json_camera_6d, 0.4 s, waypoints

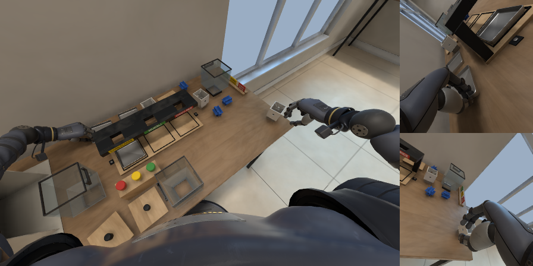R 349 -54 567, -8 30 95, -31 -91 26, 16, tips 15 31 124, 24 63 125, 7 62 125, -10 40 66, -22 39 59. L -541 30 738, 6 32 95, -86 50 -11, 0, tips 15 -39 125, 24 -53 126, 6 -54 126, -10 -40 66, -21 -39 59. Base. Camera 1406, 0 -52 -85
{"right": {"position": [0.349, -0.054, 0.567], "rotation": [-0.946, 0.276, -0.171, -0.314, -0.913, 0.260], "gripper": 0.016, "thumb": [0.015, 0.031, 0.124], "index": [0.024, 0.063, 0.125], "middle": [0.007, 0.062, 0.125], "ring": [-0.010, 0.040, 0.066], "little": [-0.022, 0.039, 0.059]}, "left": {"position": [-0.541, 0.030, 0.738], "rotation": [0.507, 0.807, -0.303, -0.860, 0.499, -0.110], "gripper": 0.000, "thumb": [0.015, -0.039, 0.125], "index": [0.024, -0.053, 0.126], "middle": [0.006, -0.054, 0.126], "ring": [-0.010, -0.040, 0.066], "little": [-0.021, -0.039, 0.059]}, "base": [0.000, 0.000, 0.000]}

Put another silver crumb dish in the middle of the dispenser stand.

{"right": {"position": [0.349, -0.054, 0.566], "rotation": [-0.946, 0.276, -0.171, -0.314, -0.913, 0.260], "gripper": 0.016, "thumb": [0.015, 0.031, 0.124], "index": [0.024, 0.063, 0.126], "middle": [0.007, 0.062, 0.125], "ring": [-0.010, 0.040, 0.066], "little": [-0.022, 0.040, 0.059]}, "left": {"position": [-0.542, 0.002, 0.693], "rotation": [0.507, 0.807, -0.301, -0.860, 0.499, -0.109], "gripper": 0.000, "thumb": [0.021, -0.076, 0.104], "index": [0.019, -0.035, 0.116], "middle": [0.004, -0.034, 0.114], "ring": [-0.010, -0.040, 0.061], "little": [-0.020, -0.039, 0.055]}, "base": [0.000, 0.000, 0.000]}
